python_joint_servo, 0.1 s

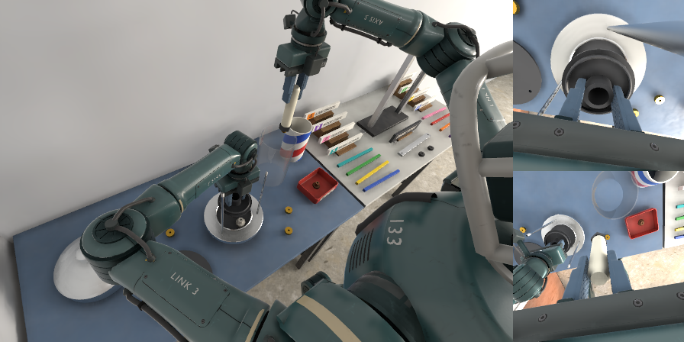R joints 114 22 -91 79 -69 101 -120, 486 -85 420, 0 0 -100, -1 -100 0, 25. L joints 81 29 -94 99 -99 84 -108, 446 85 151, 1 1 -100, 1 -100 -1, 35. Torso joints 406. Base. Camera 122 315 766, 47 -43 -77, -56 -82 11
right.servo_j([1.995, 0.386, -1.596, 1.386, -1.209, 1.768, -2.100])
right.gripper.move(0.025)
left.servo_j([1.419, 0.497, -1.635, 1.724, -1.733, 1.460, -1.892])
left.gripper.move(0.035)
torso.move(0.406)
base.move(0.000, 0.000, 0.000)

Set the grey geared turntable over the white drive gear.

right.gripper.move(0.015)
left.servo_j([1.418, 0.495, -1.636, 1.725, -1.738, 1.458, -1.887])
left.gripper.move(0.027)
